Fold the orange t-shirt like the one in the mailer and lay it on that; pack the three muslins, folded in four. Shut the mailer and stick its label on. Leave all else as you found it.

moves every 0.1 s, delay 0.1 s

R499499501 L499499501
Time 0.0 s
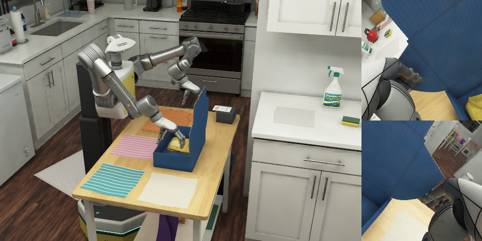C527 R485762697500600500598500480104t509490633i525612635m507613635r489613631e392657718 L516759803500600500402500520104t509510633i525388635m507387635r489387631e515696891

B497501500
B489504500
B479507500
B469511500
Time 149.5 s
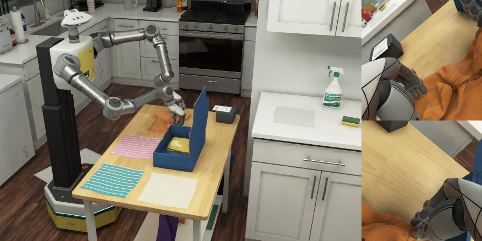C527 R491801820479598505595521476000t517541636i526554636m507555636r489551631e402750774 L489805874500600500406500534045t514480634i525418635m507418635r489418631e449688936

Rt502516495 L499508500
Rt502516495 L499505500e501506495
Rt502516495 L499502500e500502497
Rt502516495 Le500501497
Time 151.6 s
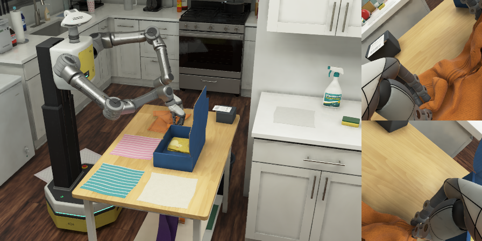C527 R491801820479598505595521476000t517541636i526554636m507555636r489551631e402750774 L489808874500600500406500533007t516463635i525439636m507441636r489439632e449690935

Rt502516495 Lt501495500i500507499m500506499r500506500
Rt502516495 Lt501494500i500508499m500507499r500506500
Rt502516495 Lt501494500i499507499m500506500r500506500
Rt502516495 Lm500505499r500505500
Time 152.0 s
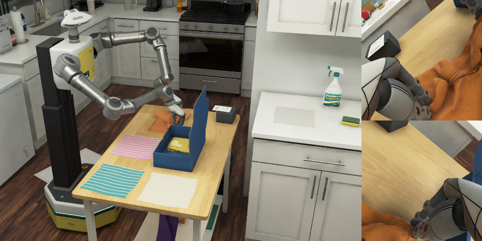C527 R491801820479598505595521476000t517541636i526554636m507555636r489551631e402750774 L489808874500600500406500533000t516461636i526445636m507445637r489446632e449690935

Rt502516495 Lt501490497i498505498
Rt502516495 Lt502485495i498508497m499506497
Rt502516495 Lt502485495
Rt502516495 Lt502485496
Rt502516495 Lt502485496
Rt502516495 L499499500t502485496
Rt502516495 L499496500t502485496
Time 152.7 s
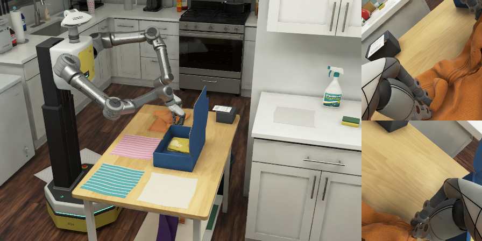C527 R491801820479598505595521476000t517541636i526554636m507555636r489551631e402750774 L489808874500600500406500533000t517461636i526445636m506445637r489449632e449690935

Rt502516495 L500492500t502485496
Rt502516495 L502489500t502485495
Rt502516495 L502487501t502486495
Rt502516495 L503485501t502486495
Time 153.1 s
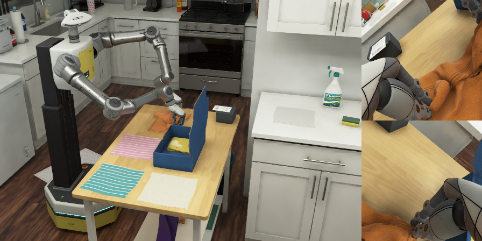C527 R491801820479598505595521476000t517541636i526554636m507555636r489551631e402750774 L490805873500600500406500533000t517460636i526445636m506445637r489449632e449687935

Rt502516495 L502486501t502485496
Rt502516495 L501489500t502485496
Rt502516495 L501493500t502485496
Rt502516495 L500496500t502485495
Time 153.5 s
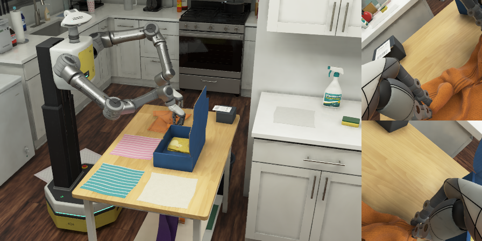C527 R491801820479598505595521476000t517541636i526554636m507555636r489551631e402750774 L491800873500600500406500533000t517461636i526445636m506445637r489449632e448683936

Rt502516495 Lt502485495
Rt502516495 Lt502485495
Rt502516495 Lt502485496
R499498501t502516495 L500499501t502485496
R500498500500500499500t502516495 L502496500t502485496
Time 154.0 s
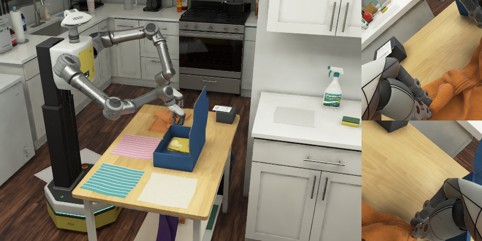C527 R491800820479598505595521476000t517541636i526554636m507555636r489551631e402750774 L491799874500600500406500533000t517460636i526445636m506445637r489449632e448683936

R501497500t502516495 L505494500t502485495
R502496499500500499500t502516495 L508492499t502485495
R503495499t502516495 L510490499500499500500t502485495
R503496499499500499500t502516495 L512489499499498500500t502485496
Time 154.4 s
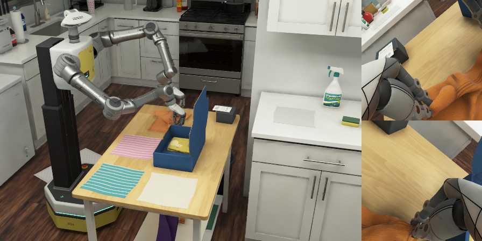C527 R493799820481598505595520476000t517541636i526554636m507555636r489551631e403749774 L495796873500600500405500533000t517461636i526445636m506445637r489449632e448681935

R504497499499500498500t502516495 L513490499t502485496e499496494
R504497499t502516495 L513491500500498499500t502485496e500500494
R504497499500500498500t502516495 L513492499t502485495e501505501
R504497499t502516495 L513493500500498500500t502485495e502510506
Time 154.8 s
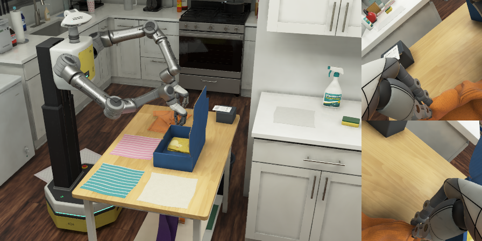C527 R495798820483598504595518476000t517541636i526554636m507555636r489551631e403749775 L501793873500600500405500531000t517460636i526445636m506445637r489449632e448680934

R504498499500500498500t502516495 L514494500t502486495e502510504
R504498499t502516495 L513495499500499500500t502485496e502510500
R504499498499500498500t502516495 L513495498500499499500t502485496e502509497
R505499498t502516495 L513497499500499499500t502485496e502510497
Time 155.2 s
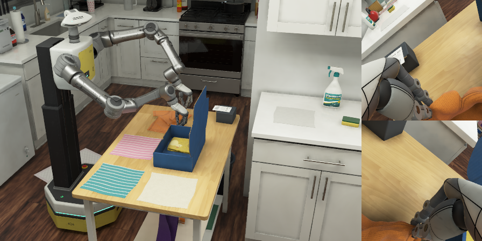C527 R497798819485599504596516476000t517541636i526554636m507555636r489551631e404748775 L507791872500600500404500529000t517460636i526445636m506445637r489449632e448683935

R505498498499500498500t502516495 L513498499499498500500t502485495e502511497
R505498498t502516495 L513499500t502485495
R505500498500500498500t502516495 L513500500t502485495
R506501499500500497500t502516495 L513502499500499499500t502485496
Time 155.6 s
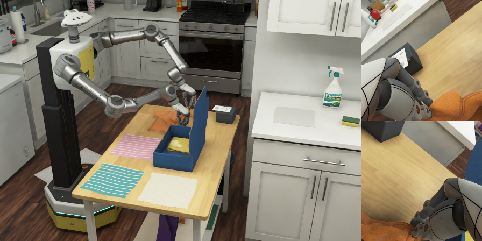C527 R500798818487599503596513476000t517541636i526554636m507555636r489551631e405748776 L513791872500600500404500527000t517461636i526445636m506445637r489449632e449686934

R506501499499500497500t502516495 L513504498t502485496
R506502498t502516495 L513504498t502485496
R506502498499500498500t502516495 L514505499t502485495
R506503498500500497500t502516495 L513506500500499500500t502486495
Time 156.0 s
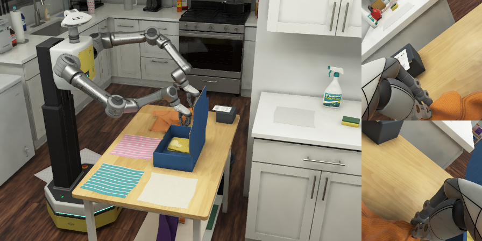C527 R503800817490599502596510475000t517541636i526554636m507555636r489551631e405748778 L520793871500600500404500526000t517460636i526445636m506445637r489449632e450692933

R506503499500500497500t502516495 L513506499t502486495
R506503498499500497500t502516495 L513506499500499499500t502485496
R507503498499500497500t502516495 L512507498t502485496
R506503498t502516495 L512506499t502485496
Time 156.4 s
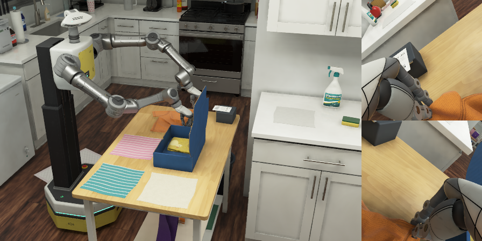C527 R507801816494600501597506475000t517541636i526554636m507555636r489551631e406749779 L526796871500600500403500525000t517461636i526445636m506445637r489449632e450700931

R506504498500500498500t502516495 L512507499t502485495
R507504498499500498500t502516495 L512506499t502485495
R507504497499500498500t502516495 L511507499t502485495
R507503498500500497500t502516495 L511508498t502485496
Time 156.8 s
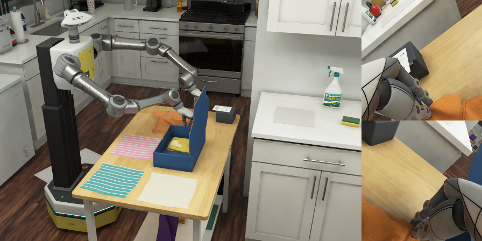C527 R510803815496600501597504475000t517541636i526554636m507555636r489551631e407749781 L532800870500600500403500525000t517461636i526446636m506445637r489449632e450708928

R507504498t502516495 L511508498t502485496
R507504497499500498500t502516495 L510508499t502485496
R506503498499500498500t502516495 L508506500t502485495
R504503499t502516495 L505505499t502485495
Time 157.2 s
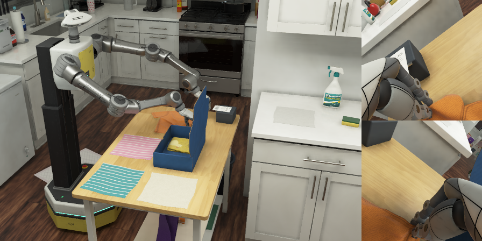C527 R514805814499600500597501475000t517541636i526554636m507555636r489551631e407750784 L537804869500600500403500525000t517460636i526445636m506445637r489449632e449717924

R502501499t502516495 L503503500t502485495
R500500499500500499500t502516495 Lt502485496
R499499500t502516495 Lt502485496
Rt502516495 Lt502485496
